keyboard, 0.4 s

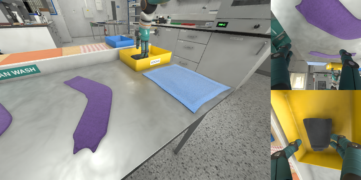R 30 174 616, -12 93 35, 32 37 -87, 79, tips 0 -48 145, 12 47 147, -12 47 147. L -338 148 3, 49 81 30, -53 0 85, 126, tips 0 75 145, 12 -74 147, -12 -74 147. Base. Head -32 38. Camera 1050, 0 62 79, 100 0 0

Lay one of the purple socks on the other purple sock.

R> d3 r40 s17 i2 j1
